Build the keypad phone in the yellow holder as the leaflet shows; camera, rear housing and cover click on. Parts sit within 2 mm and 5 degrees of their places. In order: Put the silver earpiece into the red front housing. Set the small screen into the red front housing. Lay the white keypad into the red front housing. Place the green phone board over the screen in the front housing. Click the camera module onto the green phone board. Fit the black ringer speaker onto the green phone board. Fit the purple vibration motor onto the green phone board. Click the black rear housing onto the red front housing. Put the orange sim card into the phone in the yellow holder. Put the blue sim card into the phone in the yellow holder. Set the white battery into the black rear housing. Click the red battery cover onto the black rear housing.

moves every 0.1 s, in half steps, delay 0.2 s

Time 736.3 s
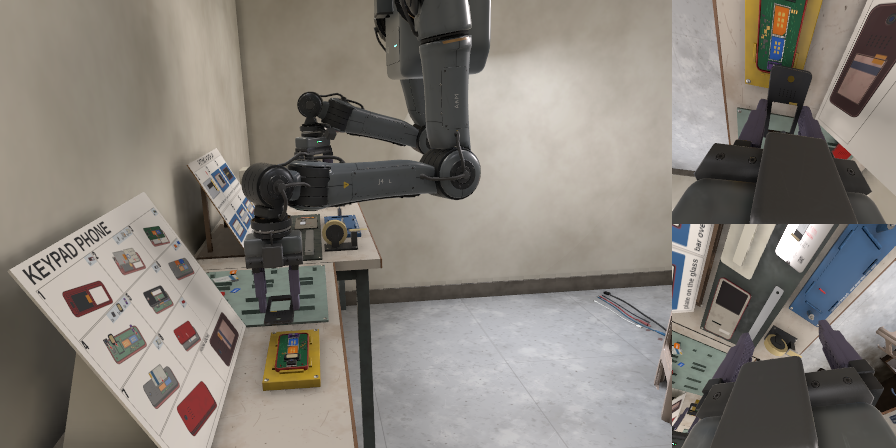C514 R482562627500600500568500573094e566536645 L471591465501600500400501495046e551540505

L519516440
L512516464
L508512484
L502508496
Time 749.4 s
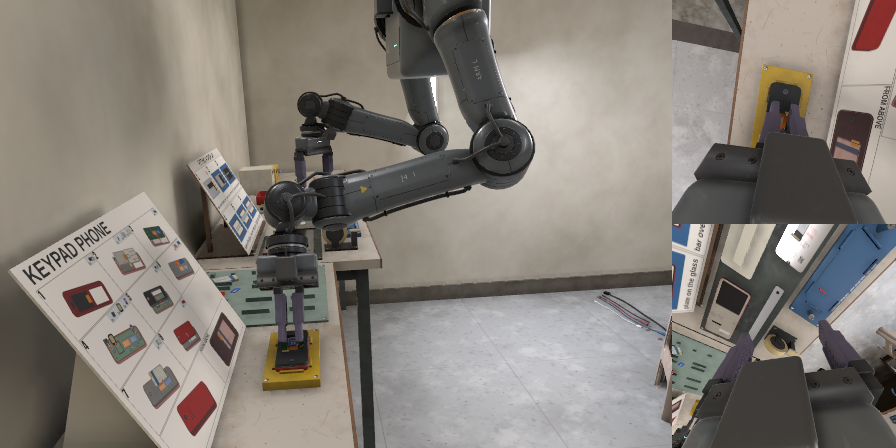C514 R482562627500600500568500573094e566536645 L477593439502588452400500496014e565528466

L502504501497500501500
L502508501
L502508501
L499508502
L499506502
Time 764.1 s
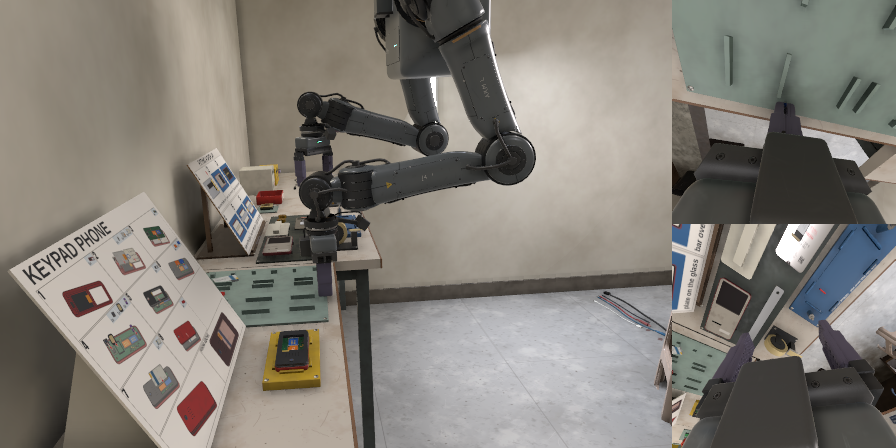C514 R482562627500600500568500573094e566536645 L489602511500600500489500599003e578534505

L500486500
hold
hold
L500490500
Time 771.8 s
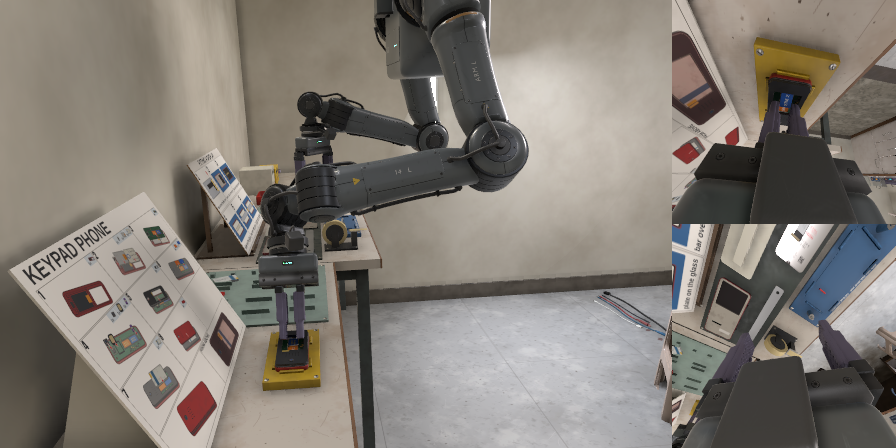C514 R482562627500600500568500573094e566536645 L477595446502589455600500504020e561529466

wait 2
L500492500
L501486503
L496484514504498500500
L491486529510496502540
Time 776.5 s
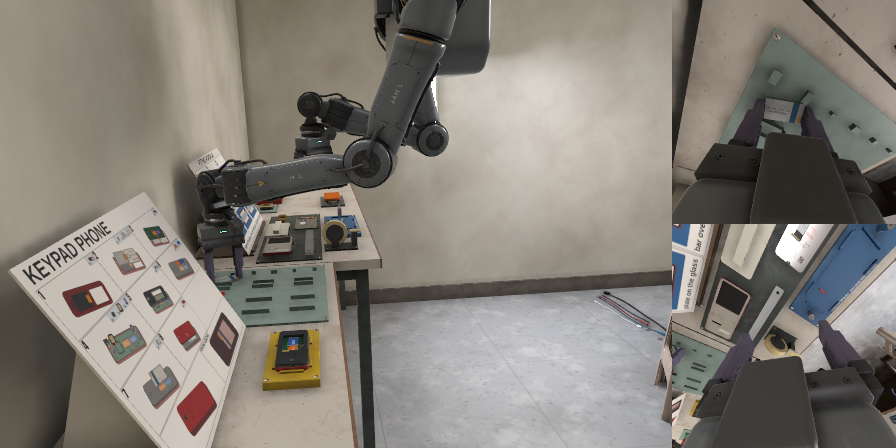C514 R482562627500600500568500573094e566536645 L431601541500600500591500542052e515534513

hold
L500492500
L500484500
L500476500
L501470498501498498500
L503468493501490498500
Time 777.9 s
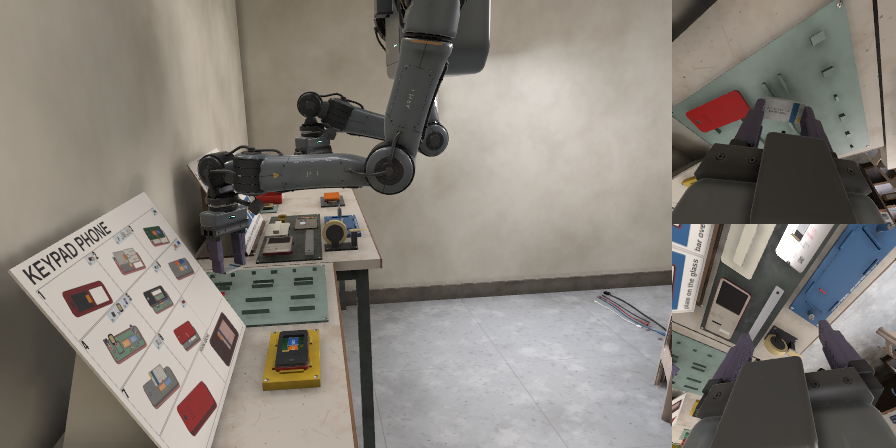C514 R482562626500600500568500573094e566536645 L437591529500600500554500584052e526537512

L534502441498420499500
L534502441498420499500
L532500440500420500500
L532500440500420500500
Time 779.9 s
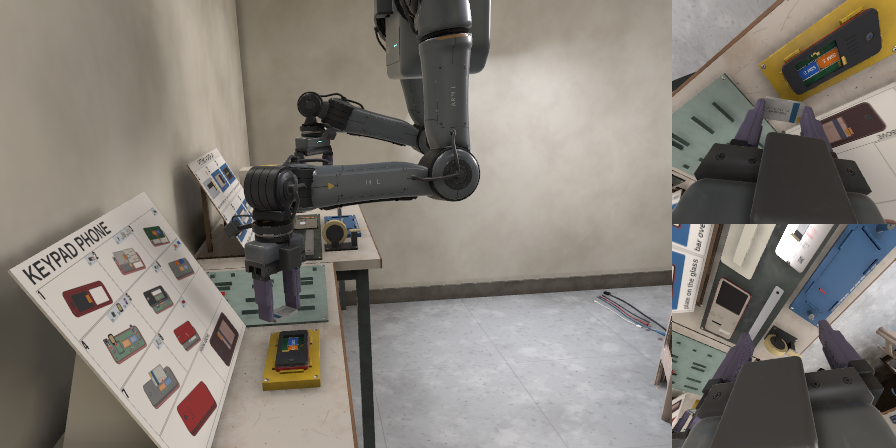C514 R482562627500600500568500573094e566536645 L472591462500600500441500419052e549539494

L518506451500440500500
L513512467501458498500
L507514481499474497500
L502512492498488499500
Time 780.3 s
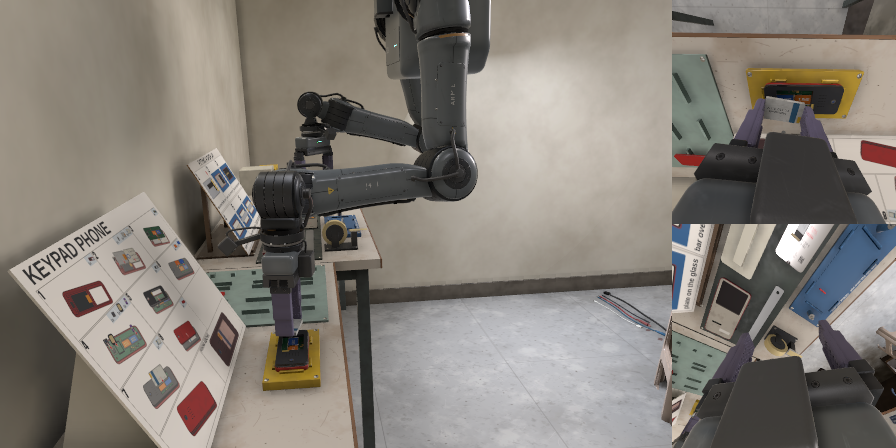C514 R482562626500600500568500573094e566536645 L476592450499600500492500400052e547539491

hold
L500502500
hold
hold
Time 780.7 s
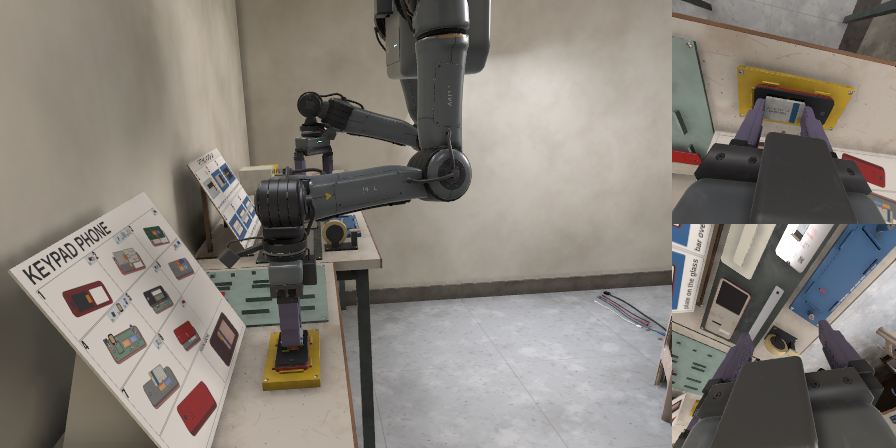C514 R482562627500600500568500573094e566536645 L477594447500600500504500400052e544539492

hold
L501504498498500495500
L504508497495500491500
L504508497497500492500
L502508501
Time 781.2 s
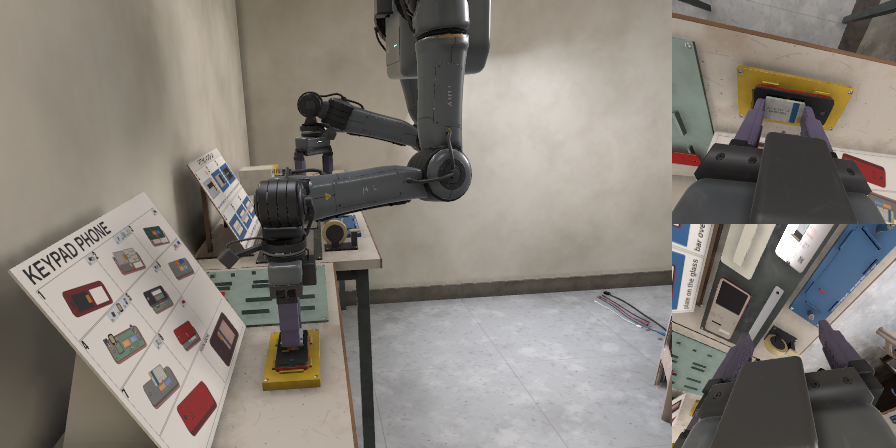C514 R482562627500600500568500573094e566536645 L477595447502600499504499400052e544539491

L499506502
L500504504
L499504506
L498504508503500499500
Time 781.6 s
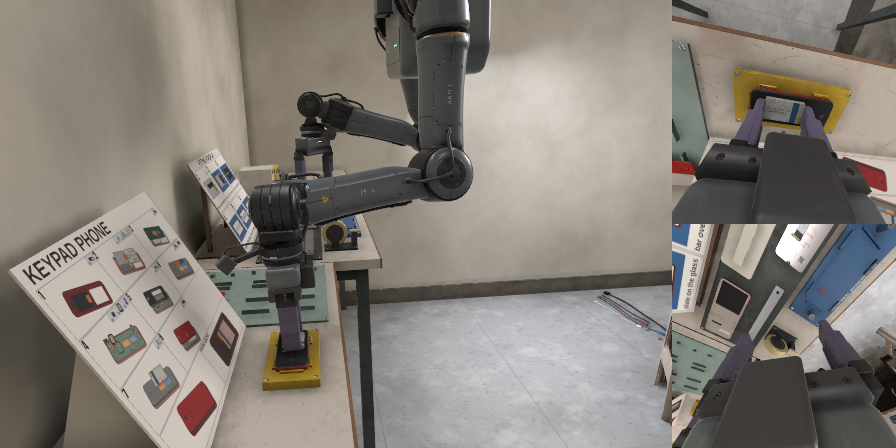C514 R482562626500600500568500573094e566536645 L478596447505600498504498400052e544538489

L497504505504500500500
L496504505505502503500
L496504503505502504500
L495504502503500504500
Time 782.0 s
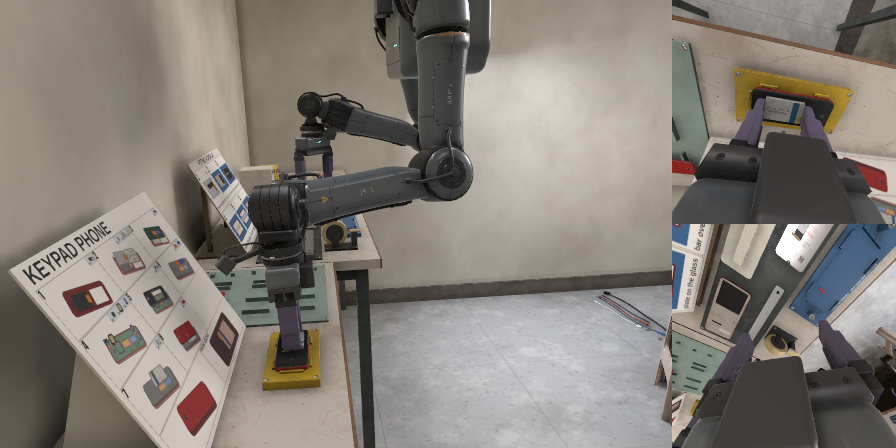C514 R482562626500600500568500573094e566536645 L477596447505600498504498400052e544538489

L499504502502500505500
L502504501501500507500
hold
hold
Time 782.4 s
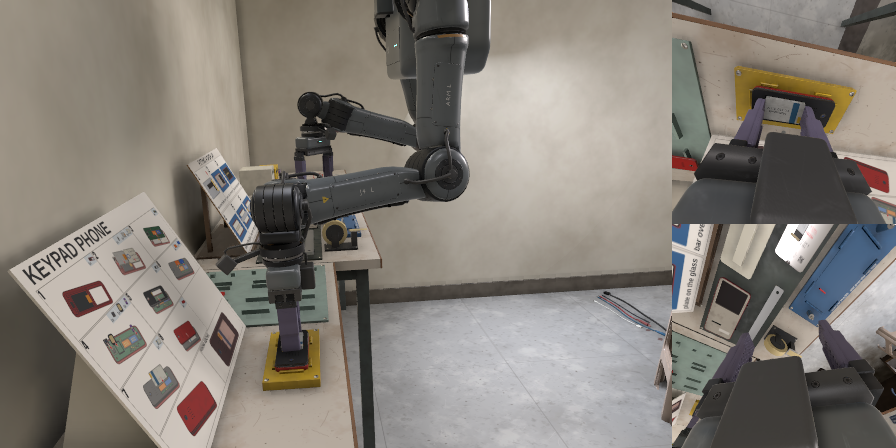C514 R482562626500600500568500573094e566536645 L477596447502600500504500400052e543539492

hold
L501500503
L501498503502500501500
L499498502504500506500
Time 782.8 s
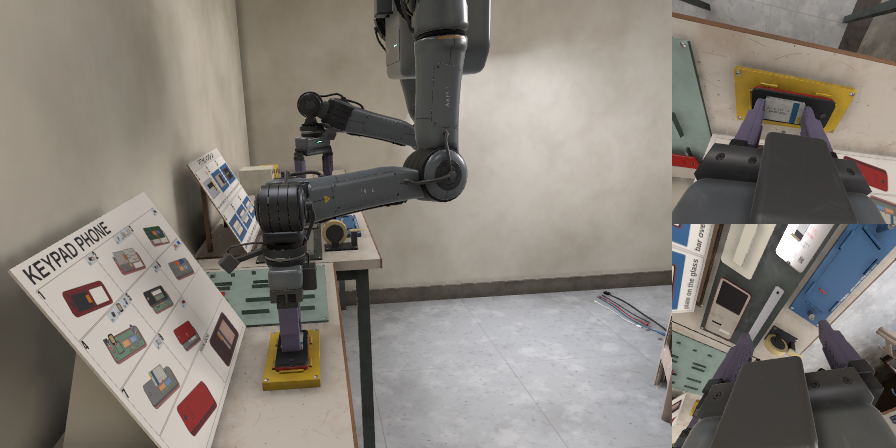C514 R482562626500600500568500573094e566536645 L477596447500600500504500400052e543539494

L496502503505500509500
L498504504504500506500
hold
L500500500
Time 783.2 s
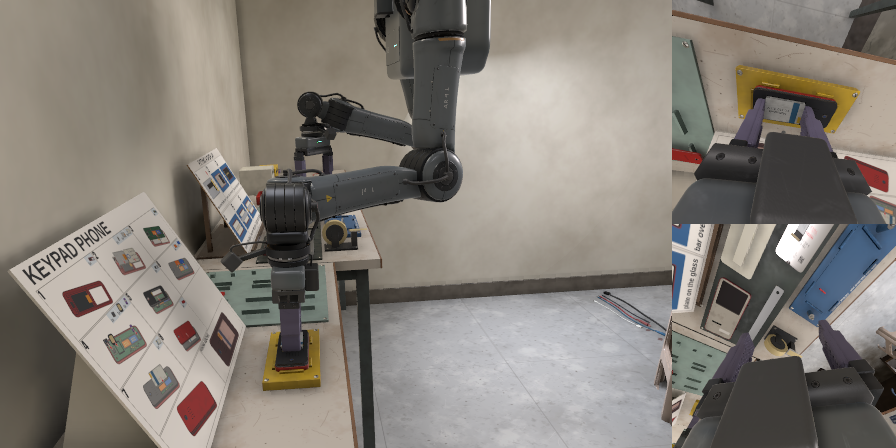C514 R482562626500600500568500573094e566536645 L477596447496600502504502400052e542540498

L501500498
L500502496500500500500
L500502496497500501500
L503502499
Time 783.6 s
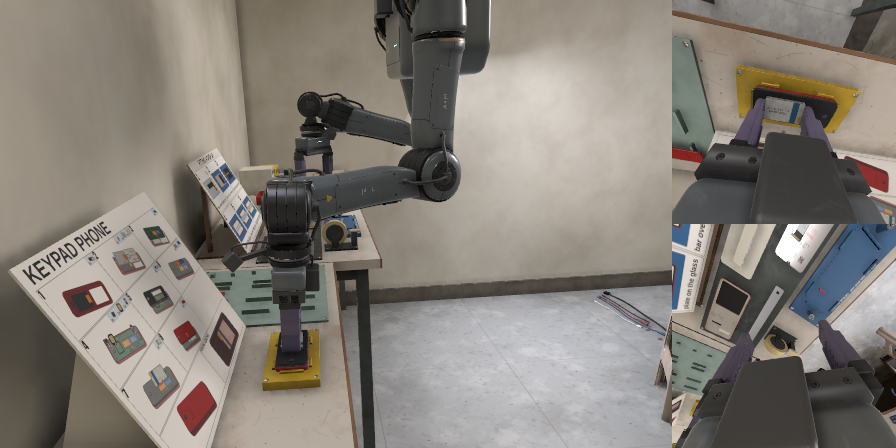C514 R482562627500600500568500573094e566536645 L477596447496600503504503400052e541540499

L504500500496500498500
L505500503497500496500
L504502502498500495500
L499502502501500494500
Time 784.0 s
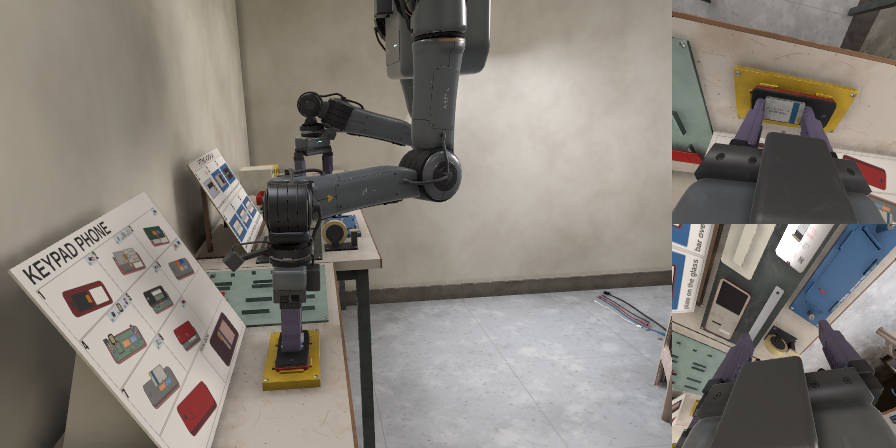C514 R482562627500600500568500573094e566536645 L477596447496600500504500400052e542540499

L497502501501500494500
hold
hold
hold
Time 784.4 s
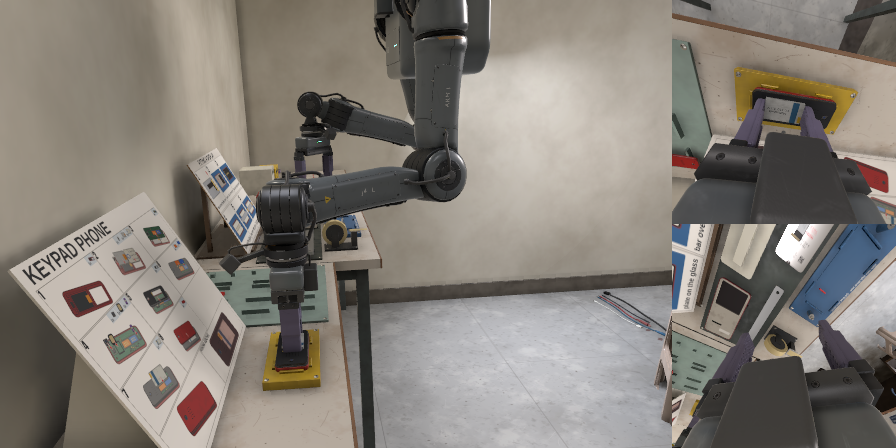C514 R482562626500600500568500573094e566536645 L477596447500600500504500400052e543539495

L500500500500500500506
hold
hold
hold
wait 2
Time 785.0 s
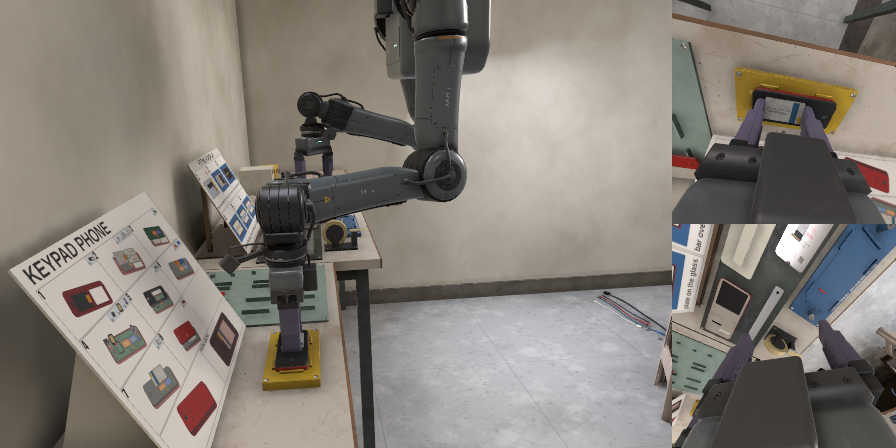C514 R482562627500600500568500573094e566536645 L477596447500600500504500400058e543539494

L500498500
L500494500
L500492500
hold
L500500500
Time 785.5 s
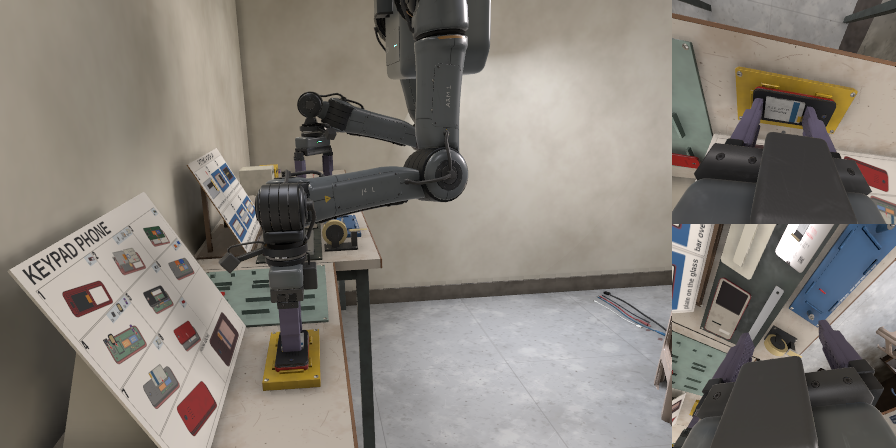C514 R482562627500600500568500573094e566536645 L477596447500600500504500400058e543539494

L500500500500500500482
hold
hold
hold
hold
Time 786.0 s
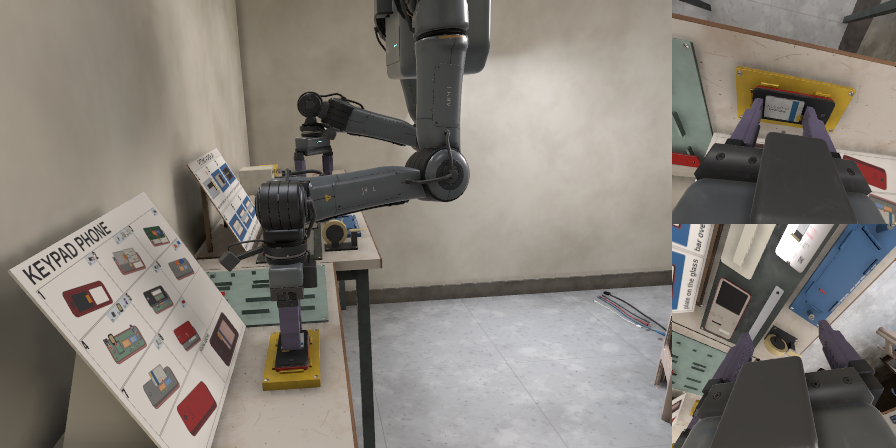C514 R482562627500600500568500573094e566536645 L477595447500600500504500400058e544539493

hold
L500502500
L500504500
L500508500
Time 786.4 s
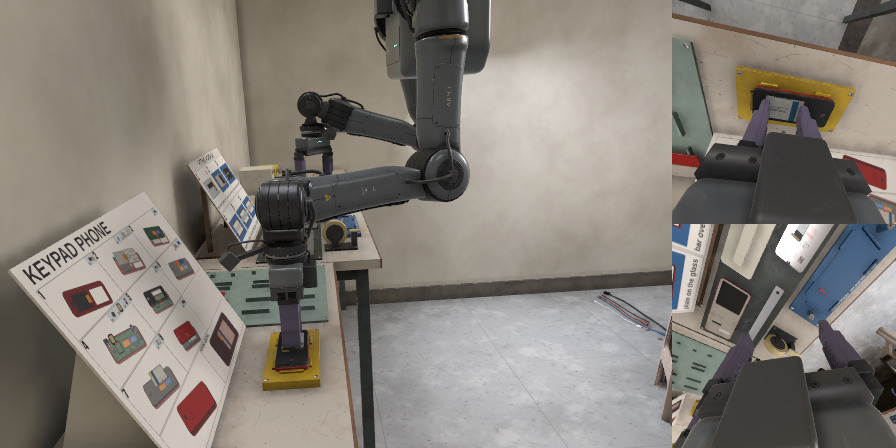C514 R482562627500600500568500573094e566536645 L477595447500600500504500400040e544539493

L500508500
L502510501
L502510501
L502512501
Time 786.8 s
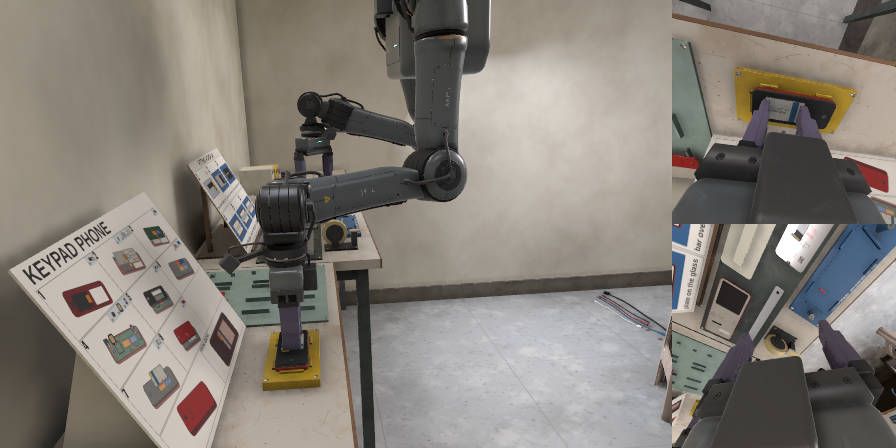C514 R482562626500600500568500573094e566536645 L477596447500600500504500400040e543539495

L502512501500500500500
hold
hold
L502502501
L501492503500502500500
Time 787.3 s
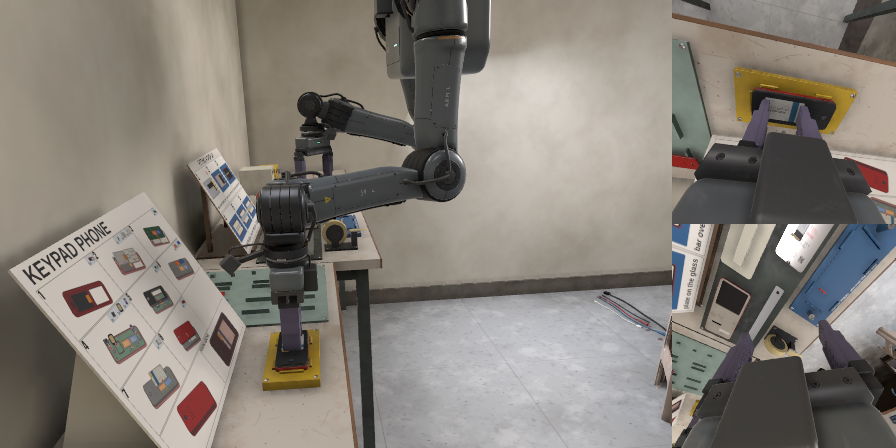C514 R482562626500600500568500573094e566536645 L477597447500600500504500400040e543539495

L500482515500508500500
L497476530500516500518
L492480556500532500500
L485486579500548500500
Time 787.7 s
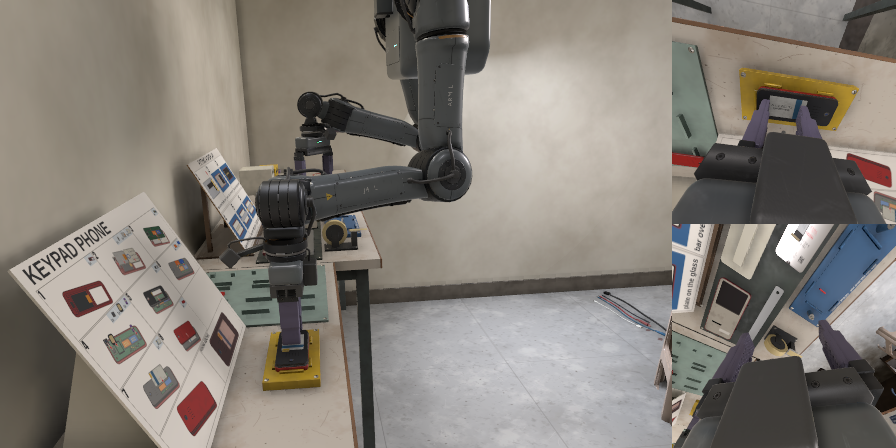C514 R482562626500600500568500573094e566536645 L477594449500600500499500400040e545539493

L475494601500562500500
L463498608502568501500
L447498608503572499500
L435498602501572498500
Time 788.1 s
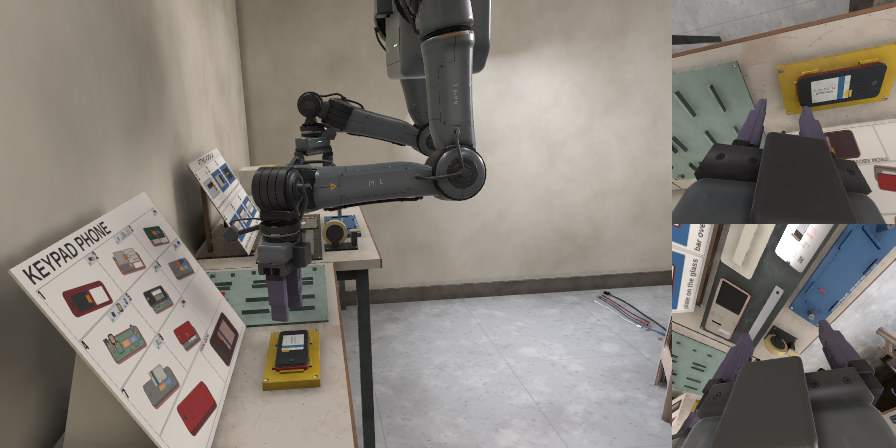C514 R482562626500600500568500573094e566536645 L473592468500600499461499408056e551539492

L423498590502572496500
L410498579503572495500
L399498565503572493500
L394498552503570493500
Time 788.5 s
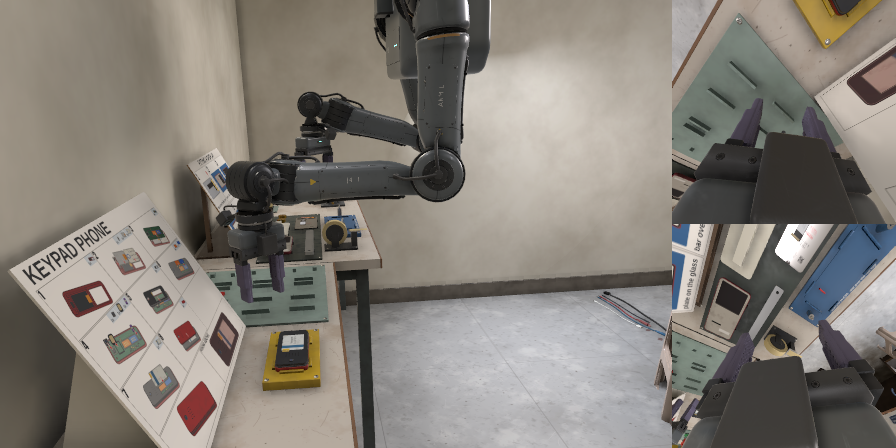C514 R482562627500600500568500573094e566536645 L458591489503600500419502442058e544539494

L400504535504564495500
L413512521504554495500
L439520511504538497500
L464522505503522499500
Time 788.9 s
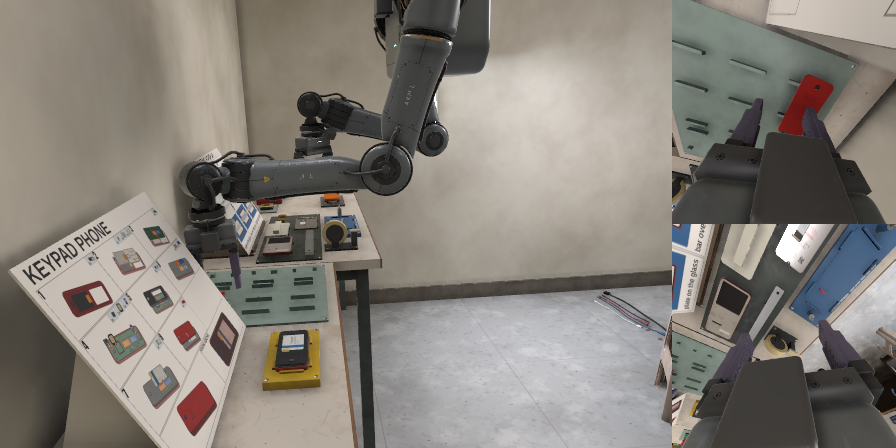C514 R482562627500600501568500573094e566536645 L436592499508600499401508489058e522536501

L488520503503510499500
L498512499
L499504497499500502500
hold
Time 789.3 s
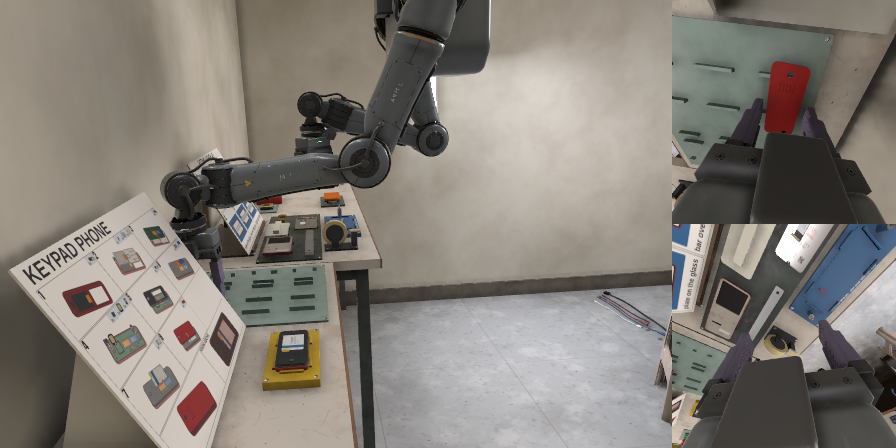C514 R482562627500600500568500573094e566536645 L429596501510600500401510505058e512533505

hold
L503506499
L503510499
L504512502
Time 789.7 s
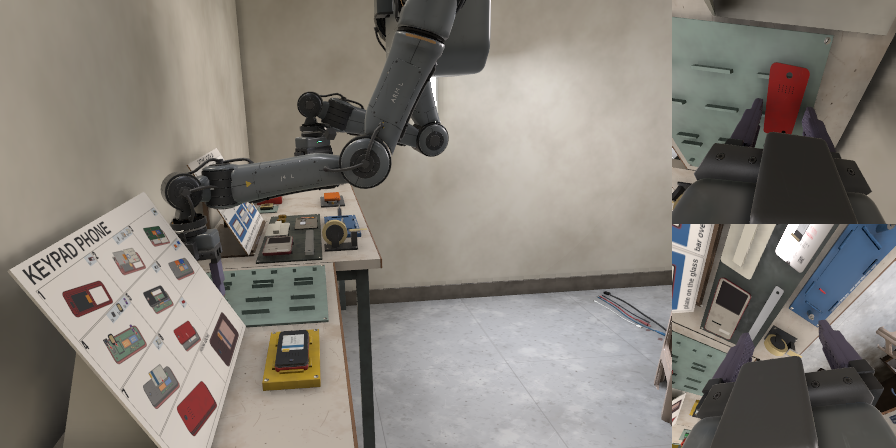C514 R482562627500600500568500573094e566536645 L429596500509600499401509505058e512533505

L502512501
L500510500
L500506500
hold
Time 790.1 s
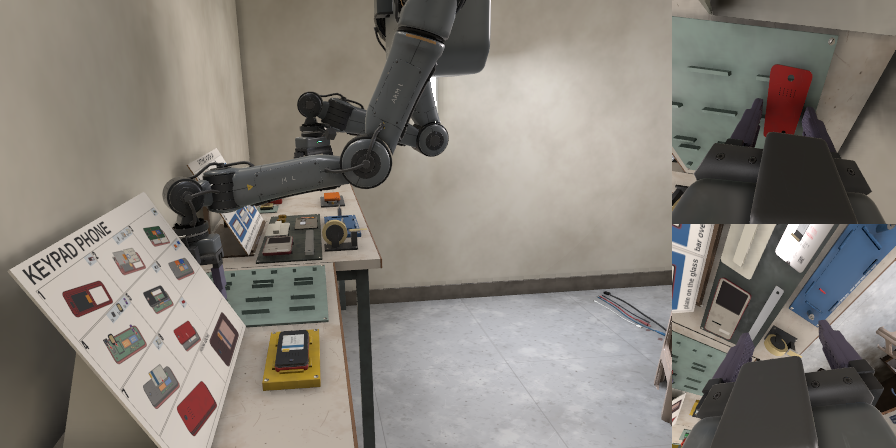C514 R482562627500600500568500573094e566536645 L430599500509600499401509505058e512533506

hold
hold
L500500500500500500481
hold
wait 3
